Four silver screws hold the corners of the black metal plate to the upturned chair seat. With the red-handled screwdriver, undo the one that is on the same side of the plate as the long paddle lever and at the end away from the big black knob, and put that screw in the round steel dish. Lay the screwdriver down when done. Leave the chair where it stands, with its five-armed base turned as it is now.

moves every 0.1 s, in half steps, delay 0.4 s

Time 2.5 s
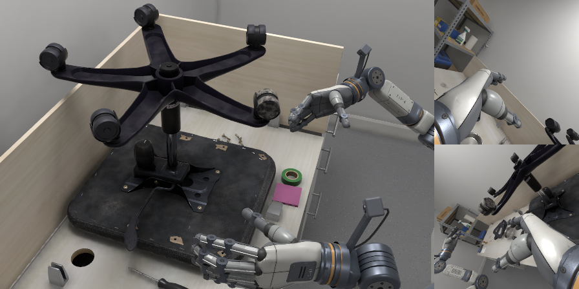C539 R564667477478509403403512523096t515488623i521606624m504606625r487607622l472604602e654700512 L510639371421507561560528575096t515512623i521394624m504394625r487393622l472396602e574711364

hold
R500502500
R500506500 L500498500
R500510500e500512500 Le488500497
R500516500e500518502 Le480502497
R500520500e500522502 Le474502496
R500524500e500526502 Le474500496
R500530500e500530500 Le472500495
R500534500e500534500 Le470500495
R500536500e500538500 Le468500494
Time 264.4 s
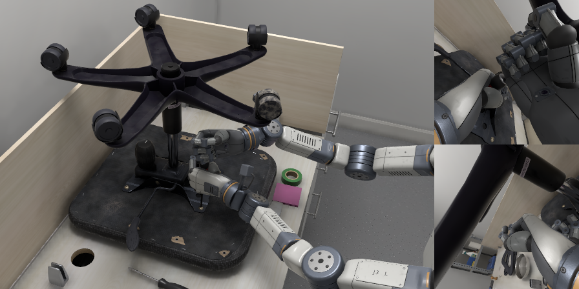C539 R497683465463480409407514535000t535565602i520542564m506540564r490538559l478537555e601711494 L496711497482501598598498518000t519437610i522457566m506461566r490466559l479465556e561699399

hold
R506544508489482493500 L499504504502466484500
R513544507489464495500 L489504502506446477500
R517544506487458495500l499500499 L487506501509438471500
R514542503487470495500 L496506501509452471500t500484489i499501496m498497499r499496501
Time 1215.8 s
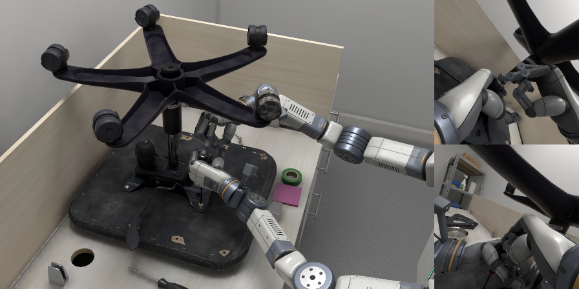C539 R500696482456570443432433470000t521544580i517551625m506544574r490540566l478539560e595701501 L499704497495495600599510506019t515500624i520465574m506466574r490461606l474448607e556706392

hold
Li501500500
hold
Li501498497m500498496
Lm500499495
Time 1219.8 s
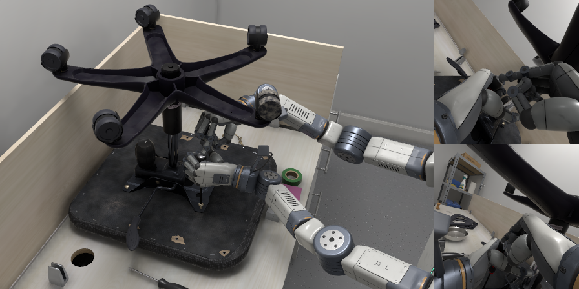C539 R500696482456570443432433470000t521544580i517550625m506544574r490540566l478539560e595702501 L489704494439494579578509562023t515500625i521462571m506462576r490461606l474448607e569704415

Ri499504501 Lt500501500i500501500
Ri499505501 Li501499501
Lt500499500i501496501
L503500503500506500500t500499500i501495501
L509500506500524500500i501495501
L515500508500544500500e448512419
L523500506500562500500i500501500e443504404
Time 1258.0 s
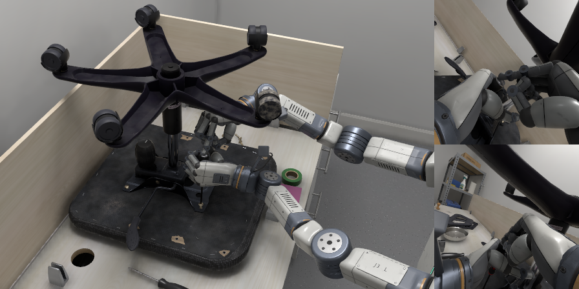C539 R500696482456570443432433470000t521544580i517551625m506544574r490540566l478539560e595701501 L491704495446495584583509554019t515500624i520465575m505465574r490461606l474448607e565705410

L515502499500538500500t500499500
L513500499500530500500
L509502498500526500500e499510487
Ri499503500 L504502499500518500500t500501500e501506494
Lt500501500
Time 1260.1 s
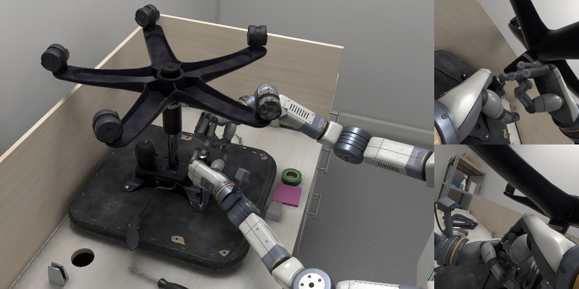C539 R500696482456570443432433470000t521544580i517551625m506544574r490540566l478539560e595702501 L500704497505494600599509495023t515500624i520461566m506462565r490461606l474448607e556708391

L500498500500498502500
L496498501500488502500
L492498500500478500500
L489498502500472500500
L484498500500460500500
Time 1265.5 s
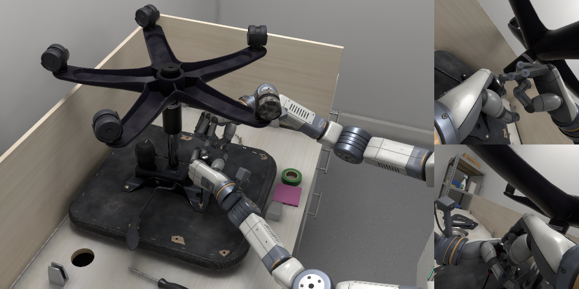C539 R500696482456570443432433470000t521544580i517550625m506544574r490540566l478539560e595702501 L501704497505495600599509495021t515500625i519462573m505465566r490461606l474448607e556708391

Lt500501500m503497498
Lt500501500m503499495
Ri499502500 L496498501500490500500t500499500m503500493
L489498502502478500500
Ri499503500 L485500501500470500500m501500493e504494517
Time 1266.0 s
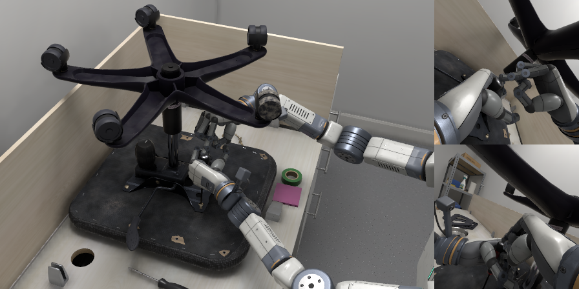C539 R500696482456570443432433470000t521544580i517550625m506544574r490540566l478539560e595702501 L500704497505495600599509495025t515501624i519462573m505460569r490461606l474448607e556708391

Ri499503500 L482500500500458500500t500502500m499500493e511498531
L474500498500438500500t500502500m497499494e524496561
L472502495498432500500t500499500m497498496
L477502494498440500500t500498500m497497499
Ri499504500 L481504493498452500500m498496501
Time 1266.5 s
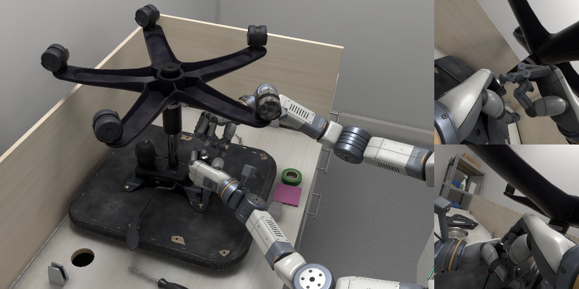C539 R500696482456570443432433470000t521544580i517550625m506544574r490540566l478539560e595701501 L497704497488494599599509513022t515500624i519461573m507463566r490461606l474448607e556706393

L491502496498470500500t500502500m499495502
L497502497t500502500m501495502
Lt500499500m503495501
Ri499504500 Lt500498500m503497498
Lm503499494
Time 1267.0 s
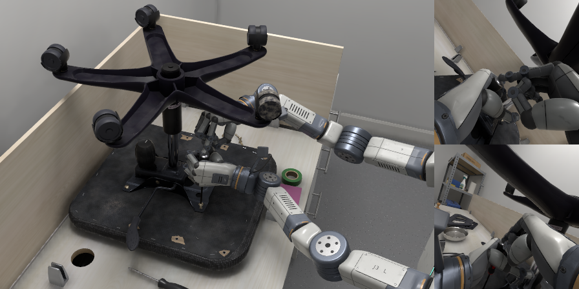C539 R500696482456570443432433470000t521544580i517550625m506544574r490540566l478539560e595701501 L489704495439495579579510561023t515500624i519461573m503462567r490461606l474448607e569704414

L500500500t500502500i501502501m502502500
Li501503501m501502504
Lt500500499i500504501m499500506
Lt500499500m497499508
Lm498501504
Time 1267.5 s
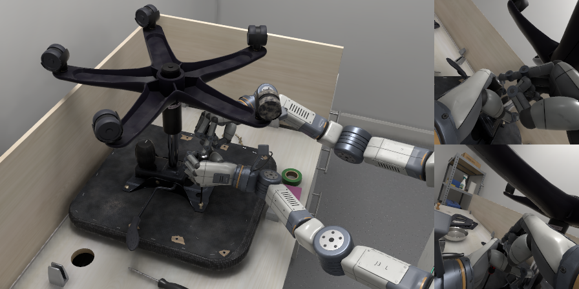C539 R500696482456570443432433470000t521544580i517550625m506544574r490540566l478539560e595701501 L489704494439495579578509562023t515499625i519462573m507460568r490461606l474448607e569703415

Lt500501500m499503500
Lm500504498
Lt500499500
Lt500499500
hold
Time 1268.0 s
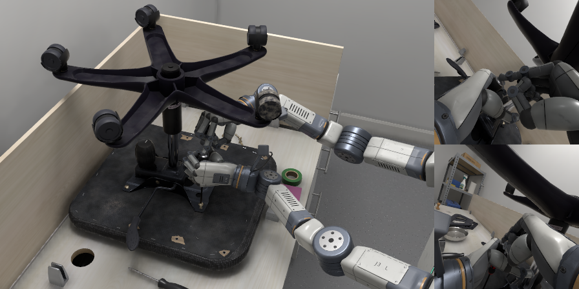C539 R500696482456570443432433470000t521544580i517550625m506544574r490540566l478539560e595701501 L489704494439495579578510561021t515500624i519466575m505461576r490461606l474448607e569704415

hold
L507500506500518500500t500501500
L515500508500538500500t500501500
L519500505502558500500t500499500e443510406
Ri499504500 L527498507502570500500t500499500
L524500504500560500500
L516502500498542500500
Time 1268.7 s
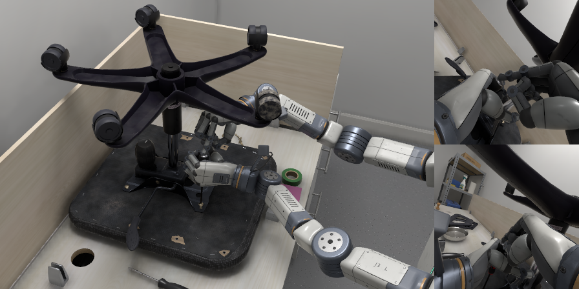C539 R500696482456570443432433470000t521544580i517550625m506544574r490540566l478539560e595701501 L491704495446495584584510554020t515500624i519466575m505465574r490461606l474448607e564706407

L513500499500530500500t500501500
Ri499503500 L511498498500528500500
L508502500500524500500t500501500e502512492
Lt500499500e501506496
Lt500499500
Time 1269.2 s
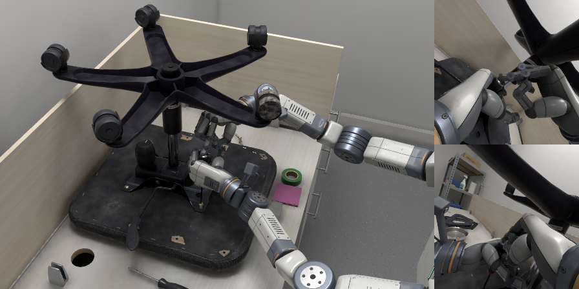C539 R500696482456570443432433470000t521544580i517551625m506544574r490540566l478539560e595701501 L498704497490495599599509511019t515500624i519466575m505465574r490461606l474448607e556706393

L498498500500500500500
Lt500501500
Lt500501500
Ri499502500 L500500500t499500500i500499496m500500494
Lt500499500
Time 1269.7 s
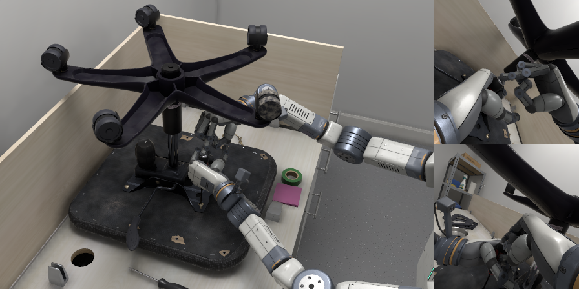C539 R500696482456570443432433470000t521544580i517551625m506544574r490540566l478539560e595702501 L500704497505495600599509495019t515500624i519466575m505465574r490461606l474448607e556708391

Lm500499495
Li500498497m500498496
Lt500501500m501498496
Lt500501500i501498498m501498496
Li501498498m501498496
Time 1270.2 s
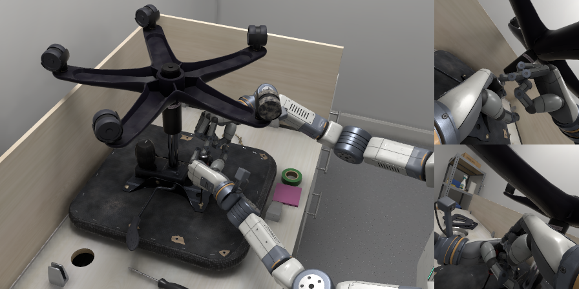C539 R500696482456570443432433470000t521544580i517551625m506544574r490540566l478539560e595702501 L500704497505495600599509495020t515500624i519465571m505464569r490461606l474448607e556708391

Li501498498
Lt500499500i500498498m500497498
Lt500501500i500498498
Lt500501500i499498498m498497499
Ri500501500 Lt500499500i500498497m498497499
Lt500499500i500498497m498497499
L500500500500498500500
L496498501500488500500t500503500m500497498
L492500500500478500500
L489500502500472502500
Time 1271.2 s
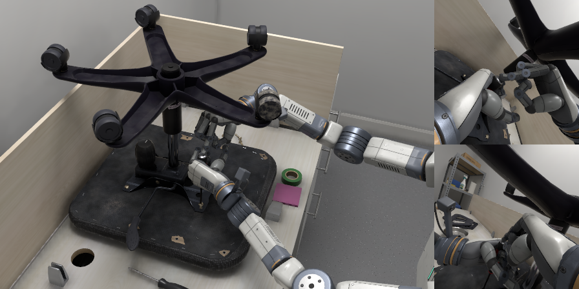C539 R500696482456570443432433470000t521544580i517551625m506544574r490540566l478539560e595702501 L500704497505495600599509495025t515500625i520460565m505461565r490461606l474448607e556708391

L482500500500460500500
L474500498500440500500
L472500495500434500500
L477502492498442500500
Ri499502500 L481502493500452500500
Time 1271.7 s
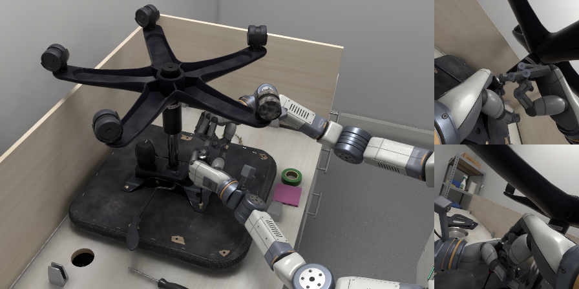C539 R500696482456570443432433470000t521544580i517550625m506544574r490540566l478539560e595702501 L497704497487494599599509513028t515503625i520460565m504460565r490461606l474448607e557705395

Ri499502500 L489500495500470500500
L497500497500488500500
Ri499503500
Ri499503500
Ri499503500 Lt500497500i500502503m500502504
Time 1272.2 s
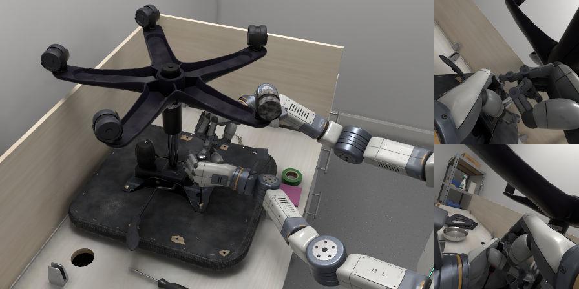C539 R500696482456570443432433470000t521544580i517549625m506544574r490540566l478539560e595702501 L490704495441495580580509560028t515503625i520460565m505460565r490461606l474448607e568703414

Ri499504500 Lm500500506
Lt499502499i500502503m500499507
L501502502t499502500i500501504m501499508
Lt500499500i500501504
Li500502503m500502502
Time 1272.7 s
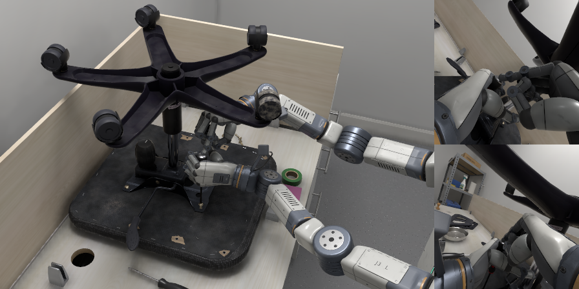C539 R500696482456570443432433470000t521544580i517549625m506544574r490540566l478539560e595702501 L489704494439495579578509562025t515502625i520461567m505462567r490461606l474448607e569703415

Ri499504500 Li500502502m500504500
Lt500502500i499503502m499503499
Ri499504501 Lt500502500m500502499
Ri499505501 Lt500500499i499502502
Ri499506501 Lt500498500m500500499
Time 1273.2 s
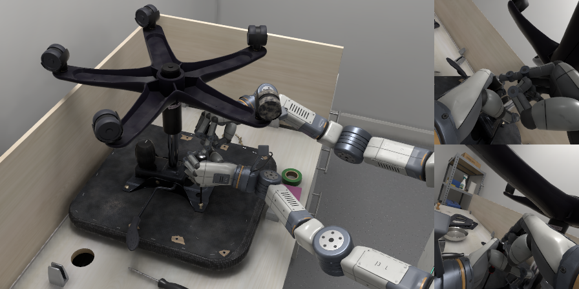C539 R500696482456570443432433470000t521544580i517550625m506544574r490540566l478539560e595702501 L489704494439495579578509561021t515500625i520464572m505463575r490461606l474448607e569704415

Ri499505501 Li500502501
Lt500501500
Li501500499
L505500503500514500500t500499500i501499498
L513498507500534500500t500499500i501498498
L517498504500552500500i500498498
L525498506501568502500i499498499e451500408
L526500504500564502500
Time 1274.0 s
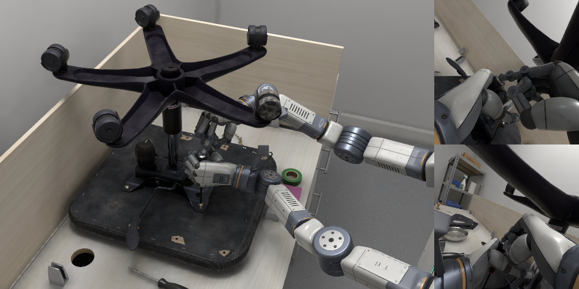C539 R500696482456570443432433470000t521544580i517551625m506544574r490540566l478539560e595702501 L490704495442495581581509558020t515501624i520467574m505464574r490461606l474448607e567704412

Ri499504500 L520502503498546500500i499500501
L514502501500532500500i499502503
L512500501500528500500i499502502
L508502500500520500500i500503501
Li501503499
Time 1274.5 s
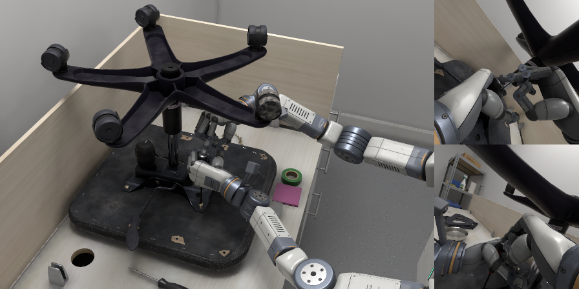C539 R500696482456570443432433470000t521544580i517551625m506544574r490540566l478539560e595701501 L497704497486495599598510515020t515500624i519464573m505464574r490461606l474448607e557705395

Lt500501500i502502498
Lt500501500i503500497
L500500500500500500500t500499500i501498497m501500494
R498502500 Lt500499500
Lm501499495
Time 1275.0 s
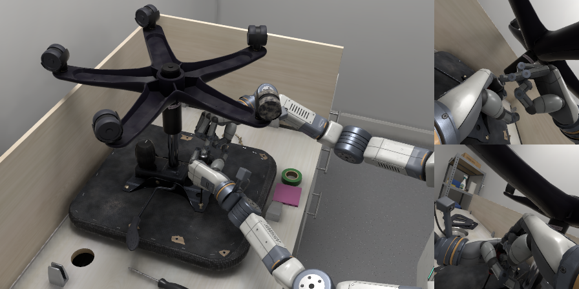C539 R500696482456570443432433470000t521544580i517550625m506544574r490540566l478539560e595701501 L500704497504494600600509497018t515500624i519468575m505464574r490461606l474448607e556708391

Li500499500m500499495
Lm500499494
Lm500500494
Li500499499m500499494
hold
Lm500498497
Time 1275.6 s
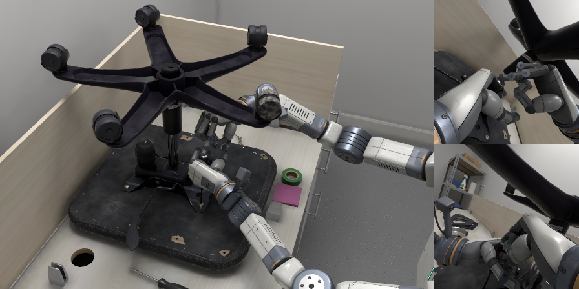C539 R500696482457570443432433470000t521544580i517551625m506544574r490540566l478539560e595701501 L500704497504494600599509497020t515500624i521466572m506464569r490461606l474448607e556708391

Ri499503500 Li501499499m500497498
Lm500496500
Li501499499m499496501
Li500499499m499496500
Ri499501500 Li500499499
L498500501500496500500i500498499m500498497
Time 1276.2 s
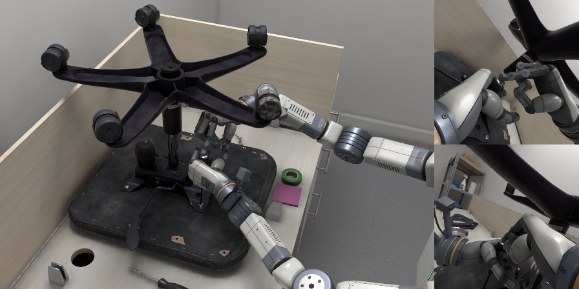C539 R500696482456570443432433470000t521544580i517551625m506544574r490540566l478539560e595701501 L500704497504494600599510497020t515500624i521465571m506464567r490461606l474448607e556708391

L492500500500484500500m501499495
Ri499503500 L487500501500472500500m502500493
Ri499501500 L484502500500460500500t500501500m502500493
L476502498500442500500
L472502495498432500500
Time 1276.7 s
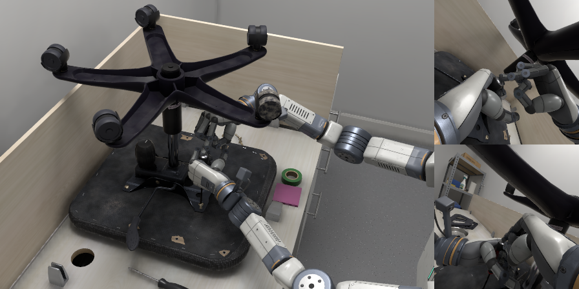C539 R500696482456570443432433470000t521544580i517551625m506544574r490540566l478539560e595701501 L500704497501494600600509499022t515500624i522463569m505461568r490461606l474448607e556707392

L477502494499438498500t500499500m498496500
L481502493500450498500t500499500i500499499m498495502
Ri499503500 L489502495500466500500t500502500m497495502
L495502497500484500500t500502500i501498499m499495501
Lt500499500m500497498
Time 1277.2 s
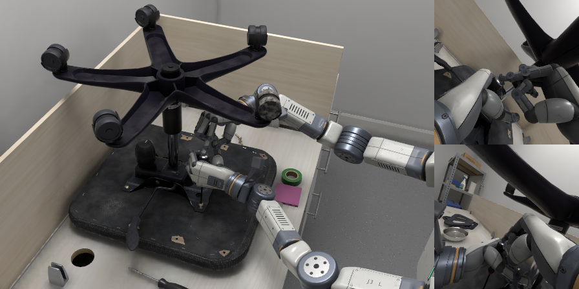C539 R500696482456570443432433470000t521544580i517550625m506544574r490540566l478539560e595701501 L493704496461494592591510539022t515501624i522462569m507464565r490461606l474448607e560706402

Lt500498500m502499495
Ri499503500 Li500501501m502500495
Ri499504500 Lt500502500i500502503m500502503
Lm499500506
Lt500500499i500502503m498499507
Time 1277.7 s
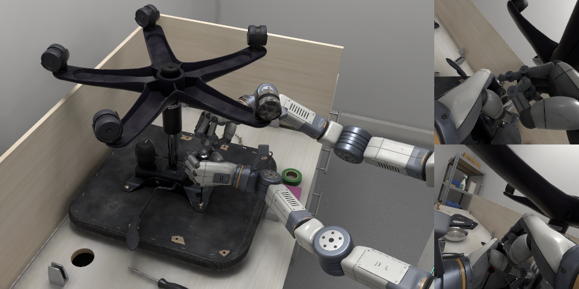C539 R500696482456570443432433470000t521544580i517549625m506544574r490540566l478539560e595701501 L489704494439495579578510561026t515501624i522460569m504459569r490461606l474448607e569704415

Lt500499500m498498507
Li499502501m500502502
Ri499504501 Lt500501500i498502501m502504499
Ri499505501 Li498502501
Ri499506501 Lt500499500m501503499
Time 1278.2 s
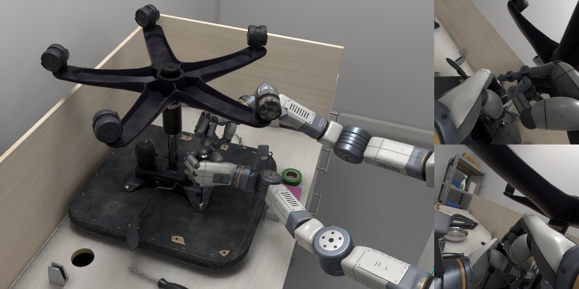C539 R500696482456570443432433470000t521544580i517549625m506544574r490540566l478539560e595701501 L489704494439495579578510561025t515501624i522462572m504461573r490461606l474448607e569704415

Ri499505501 Li499501500
Lm500501500
hold
Lt500501500
hold
L505500503500510500500t500501500
